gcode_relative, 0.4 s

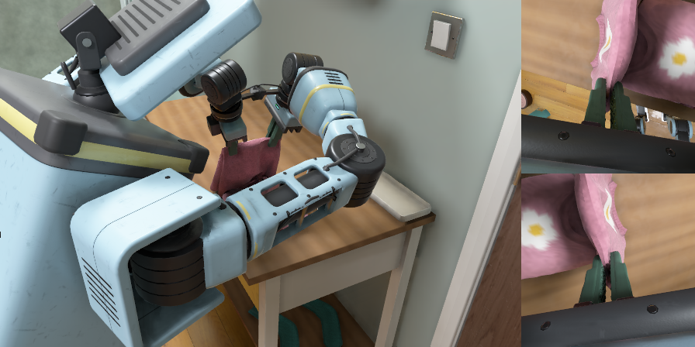R 560 26 166, -5 37 -93, 33 88 33, 8. L 461 63 167, 29 24 -92, -35 -87 -34, 7. Base. Camera -152 -624 659, 61 59 -52, 70 -72 1

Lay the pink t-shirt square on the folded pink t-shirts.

T1 G91 G1 X-11.9 Y-30.8 Z-15.4 A0.2 B-0.2 C-0.1 S7.0
T2 G91 G1 X-12.3 Y-31.1 Z-15.1 A0.0 B0.0 C0.0 S6.6
